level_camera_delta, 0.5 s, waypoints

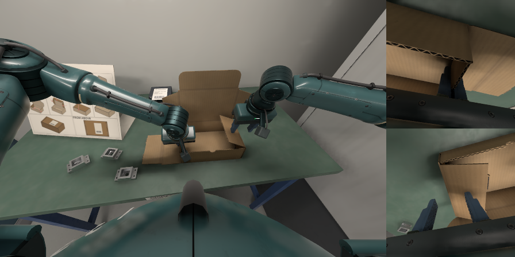R 178 339 328, -3 96 26, -100 -1 -8, 54. L -53 422 327, -3 93 36, -100 0 -10, 2. Base. Head 0 46. Camera 445, 0 72 70, 100 0 0

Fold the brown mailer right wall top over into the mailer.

R489532515500500500494 L500500500499499500498 B500500500 E501499
